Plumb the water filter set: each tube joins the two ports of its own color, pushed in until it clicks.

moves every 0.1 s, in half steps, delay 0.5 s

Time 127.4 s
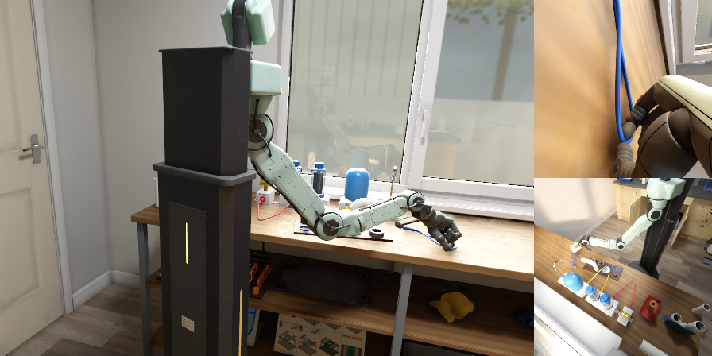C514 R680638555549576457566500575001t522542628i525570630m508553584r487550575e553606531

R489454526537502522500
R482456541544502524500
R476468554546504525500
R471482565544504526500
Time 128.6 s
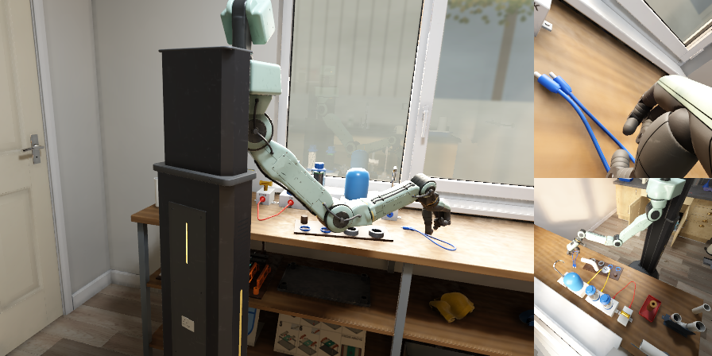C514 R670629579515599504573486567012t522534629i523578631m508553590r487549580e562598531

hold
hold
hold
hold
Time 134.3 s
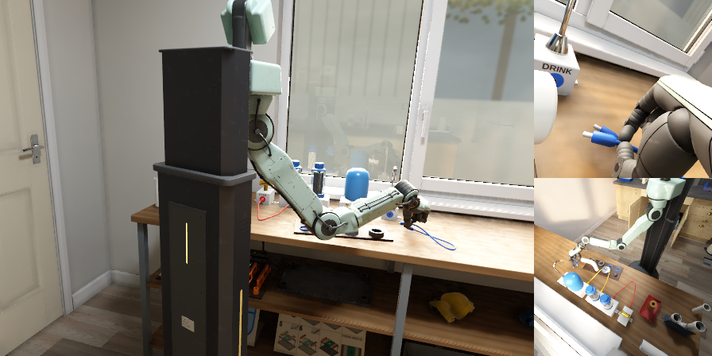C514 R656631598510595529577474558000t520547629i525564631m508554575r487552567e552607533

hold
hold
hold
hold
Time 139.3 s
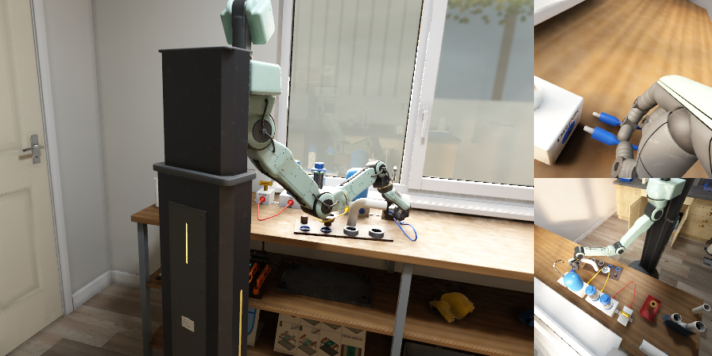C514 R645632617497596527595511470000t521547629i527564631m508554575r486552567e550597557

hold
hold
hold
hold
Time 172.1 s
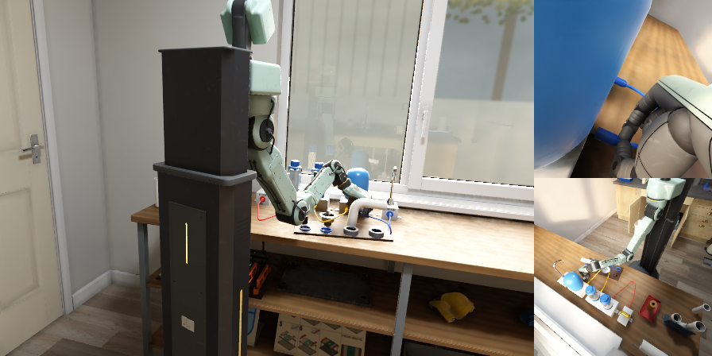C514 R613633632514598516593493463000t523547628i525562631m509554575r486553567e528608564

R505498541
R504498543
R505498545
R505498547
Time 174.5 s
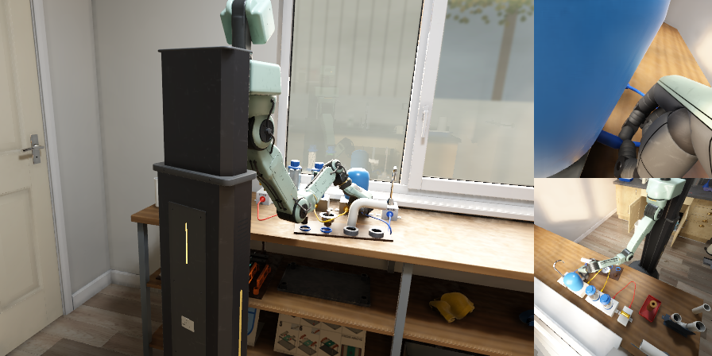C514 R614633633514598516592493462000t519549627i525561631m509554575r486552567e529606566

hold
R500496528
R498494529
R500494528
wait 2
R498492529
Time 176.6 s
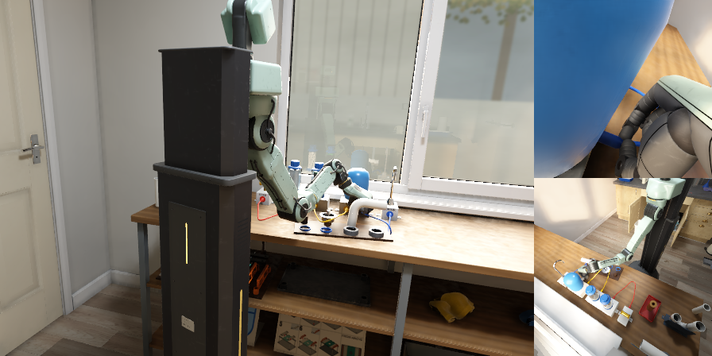C514 R614633634513598516592494462000t518550627i525562631m509554575r486552567e529606566

R493490522
R492492512
R490492506
R490492506
Rt508523484
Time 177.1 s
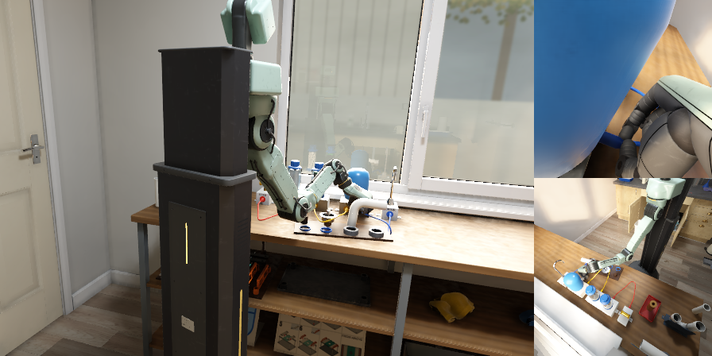C514 R614633634513598516592494462000t518551627i525563631m509554575r486552567e529606567

R492492507
hold
Rt508522484r500500501
R493492505t506515489i504481485m500500504r500499503
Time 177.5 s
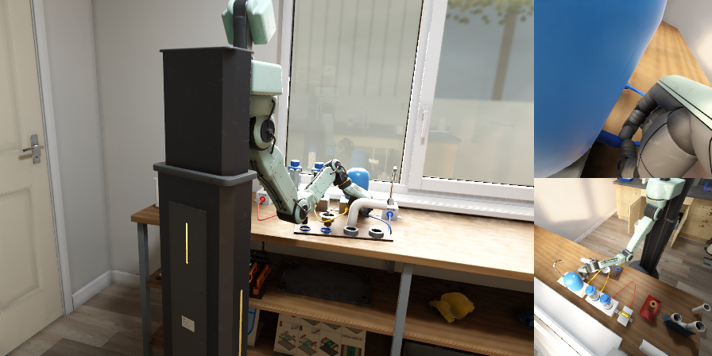C514 R614633633514598517592494463000t518550627i525563631m509554575r486552567e528607565

R493492503t505500498i501498495m499499507r500497507
R494492500t503489502i498511499m499497510r500498507
R495494498t504488502i498512499m500498509r500499507
Rt504489501i498510499m500500507r500499507
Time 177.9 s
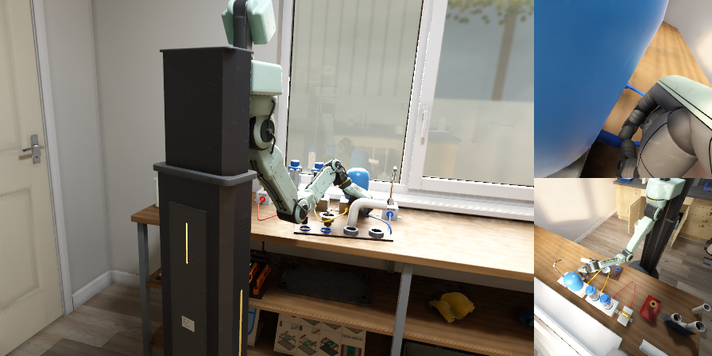C514 R614633633513598516592494463000t518550627i525562631m509554575r486552567e528607565

R500500496t501495500i499506499
R503504497t500499500i500502500r500500503
R501510497t499502500i500498501
R499512498
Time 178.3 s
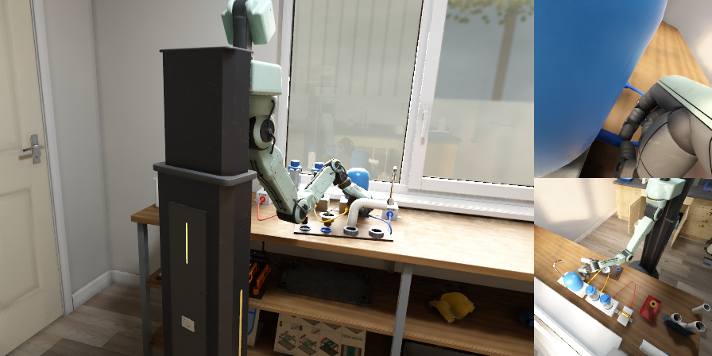C514 R614633633513598516593493463000t519546628i525567631m508552582r486549573e528607565

R500510500t500501500
Ri500498500
R498502501
hold
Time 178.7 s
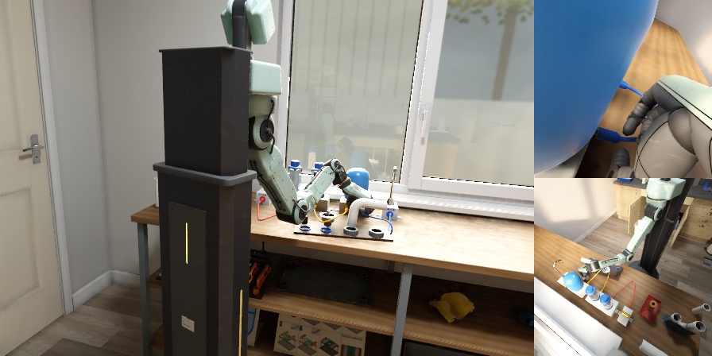C514 R613632633514598516593493463009t523537629i523577630m508552589r486548580e528607565

hold
R501502497i500497500
R502504495t500503500i501494500
R502504495t500504500
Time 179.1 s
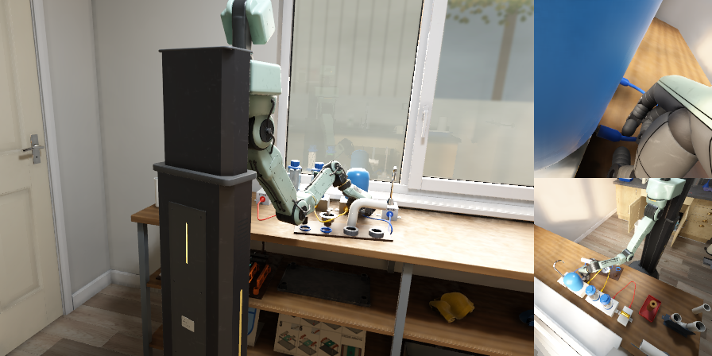C514 R614634632514598516593493463007t522538629i524575631m508552589r486549580e528608564

Ri501495500
Rt500503500i501495500
Rt500503500i500494500
Rt500504500i500494500
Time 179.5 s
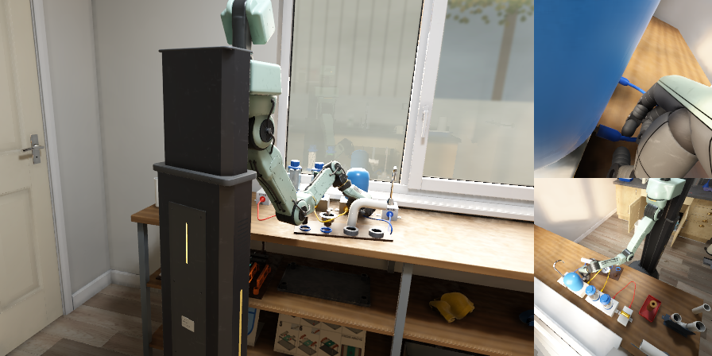C514 R614634632514598516593493463006t522538629i524575631m508552589r486549580e528608564

Rt500504500i501494499
Rt500505500i500498499
Rt500506499
Rt500506496i501492495r500500499
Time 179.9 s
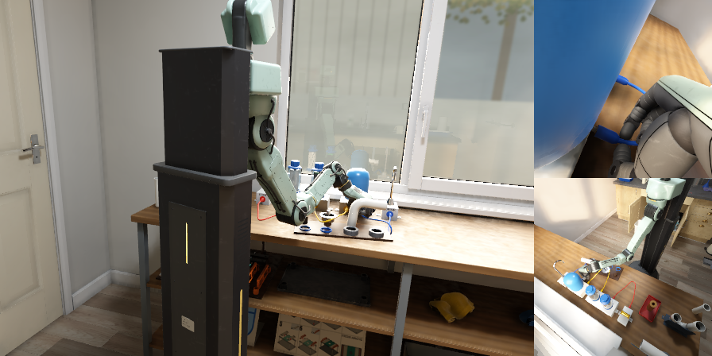C514 R614635632514598516593493463000t522542629i525569631m508552589r486549580e528608564

Rt502516490i504482489m500500497r500500497
R501500502t504524483i506474481m500500496r500500496
R501496504t504527481i506473480
R503492507m500500496r500500497
R504492509m500500496r500500497
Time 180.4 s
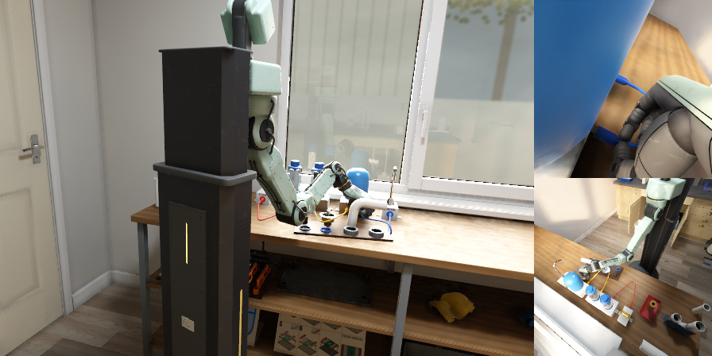C514 R614635632514598516593493463000t522546630i524567632m508552589r486549580e528608564

R502496512m500500496r500500497
R502498512m500500496r500501497
Rm500500496r500501497
Rr500501497
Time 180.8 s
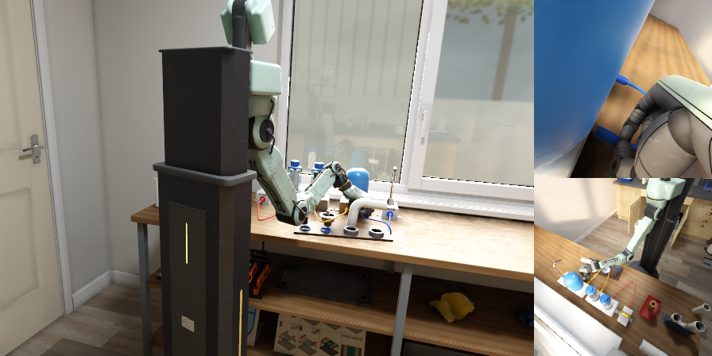C514 R614635632514598516593493463000t524547629i525563630m508552585r486549576e528608564

Rm500501497r500501497
R502498512r500501497
R504496516m500501498r500501498
R503496520m500501499r500501499
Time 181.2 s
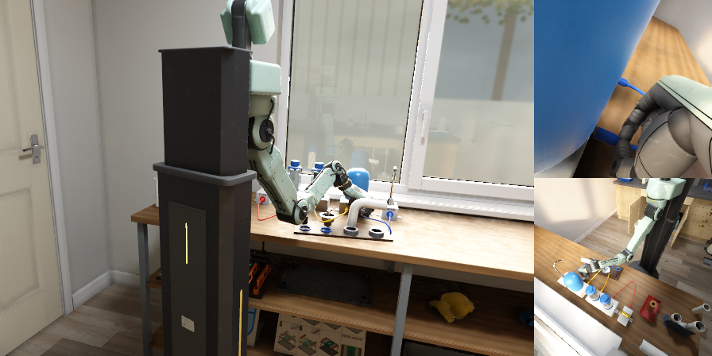C514 R614634632513598516593493463000t524547629i525563630m508552581r486549573e528607564

R505496524r500501499
R506496528
R507494529
R505496524
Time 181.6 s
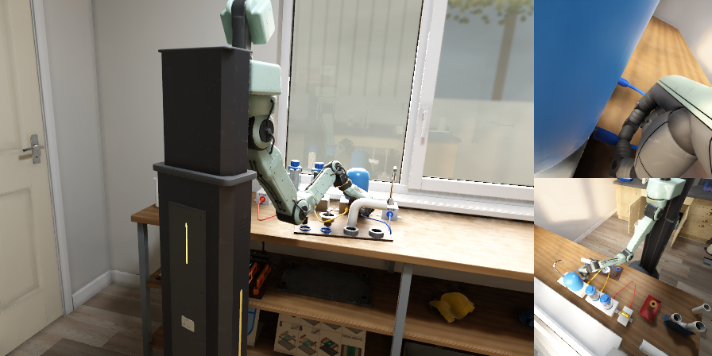C514 R614634632514598516593493463000t524547629i525563630m508553577r486550569e528607564

R506494526
R507494529
hold
hold
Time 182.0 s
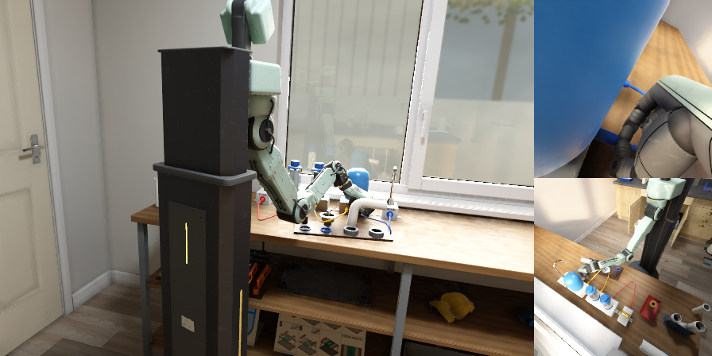C514 R615634633513598516593493463000t523547629i525563630m508554576r486552567e529606565

R503494520
R500496511
R499496503
R497496497
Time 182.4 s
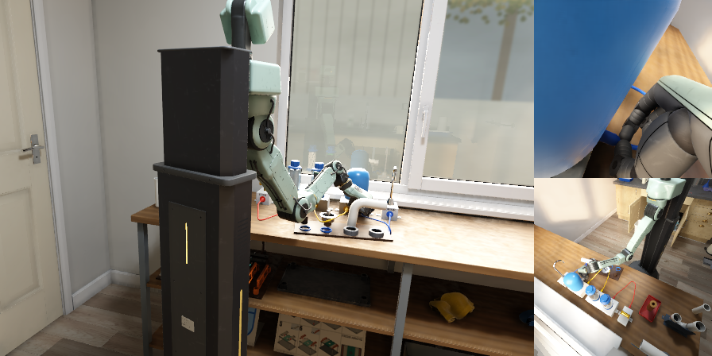C514 R615634634513598515593493463000t523547629i525563630m508554576r486552567e529606566

R497498497
hold
R500498500
hold
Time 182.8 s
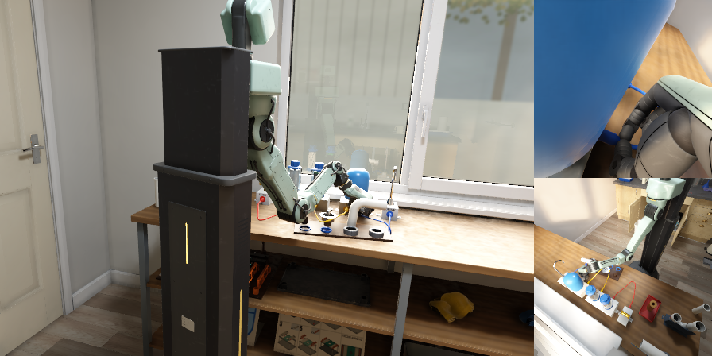C514 R615634633514598516593493463000t523548629i525563630m508554576r486552567e529607565

Ri506475482
Rt502517488i504484488m500499503r500499503
Rt500501496i500501496m500498508r500497507
Rt499489500i498513500m500499510r500499509
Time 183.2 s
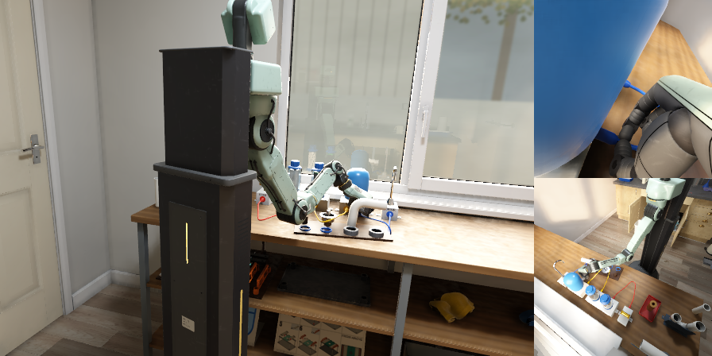C514 R614634633514598516593493464000t523548629i525563630m508554576r486552567e528607565

R497498499t499487501i498515501r500499507
R497498499t500486502i498514501m500500503r500499506
Rt500494500i499506500m500500503
Rt500499500i500501500m500500504
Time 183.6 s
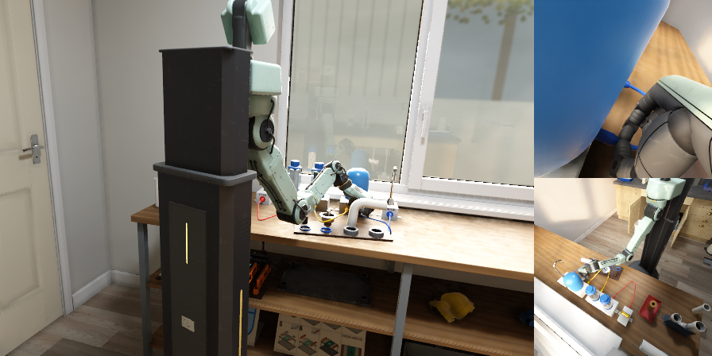C514 R615634633514598516593493464000t523547629i525563630m508554576r486552567e528607565

Ri500498500
Rt500501500
R499490498
R493448494
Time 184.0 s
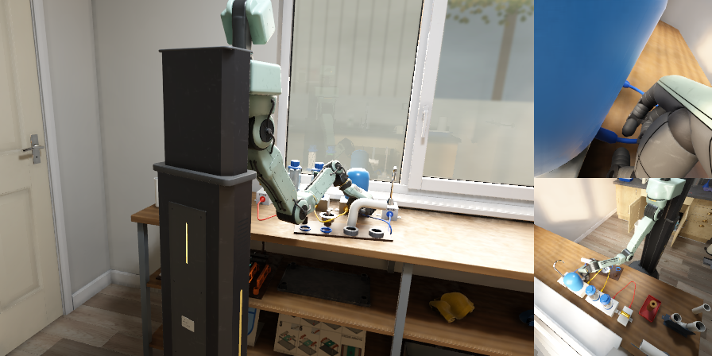C514 R614634633514598516593493463011t522535629i523578631m508553586r486549577e528607565

R487402490
R483380489501500497500
R482378492502500495500
R482384488505500492500
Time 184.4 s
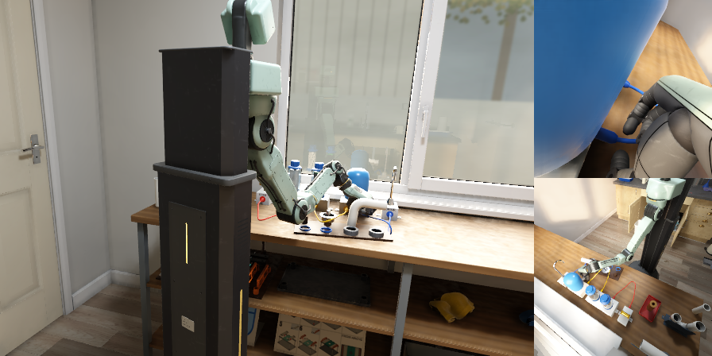C514 R614634633514598516593493463013t522534629i523579630m508552590r486548579e528607565

R482388477509500486500
R484394459514500480500
R488402442517502476500
R490410429516502475500
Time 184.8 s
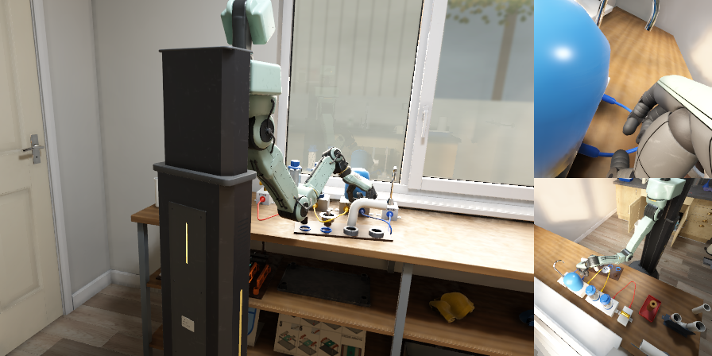C514 R612619631514598516593493463012t522534629i523578630m508552590r486548579e530605567

R491416422515502473500
R494422423516500475500
R495432431515500477500
R497460458509502486500
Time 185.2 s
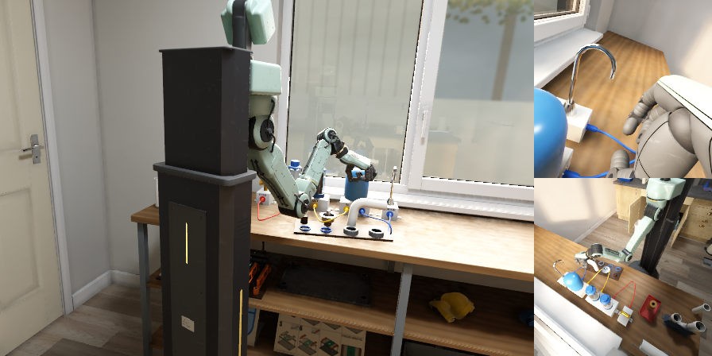C514 R609591626526594524591485462012t522534629i523578630m508552590r486548579e530603569

hold
hold
hold
R450500511
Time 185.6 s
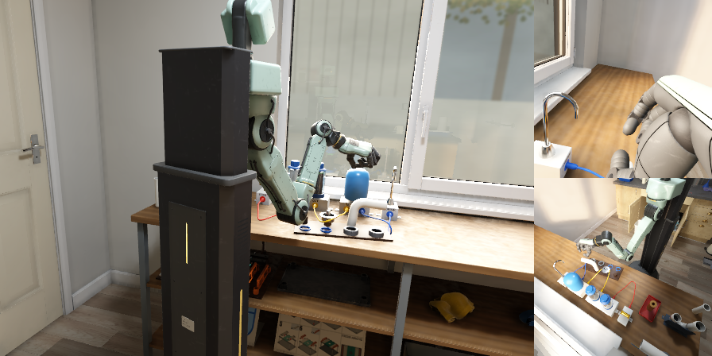C514 R608573612541585534587474459012t522534629i523578630m508552590r486548579e529608563

R399498522
R380498527
R384500528
R393502524
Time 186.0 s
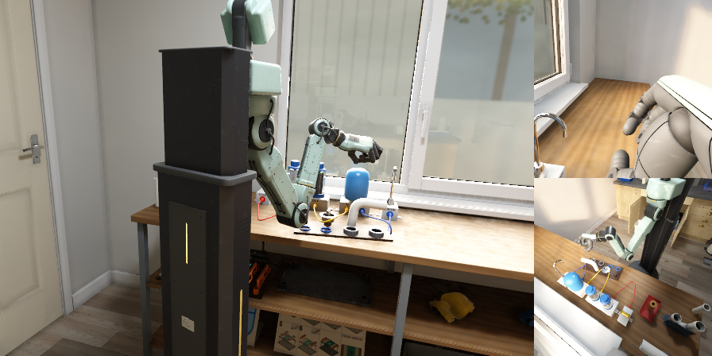C514 R607566605548579538585469457012t522534629i523578630m508552590r486548579e528609561

R405500522
R441500514
hold
R500500500
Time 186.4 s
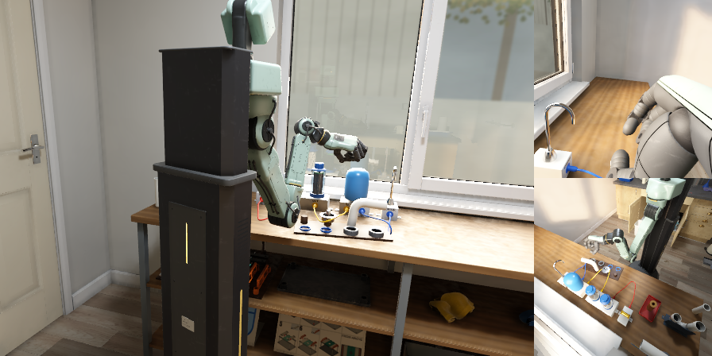C514 R593566608549578538585468457012t522534629i523578630m508553590r486548579e518611565

hold
hold
hold
hold
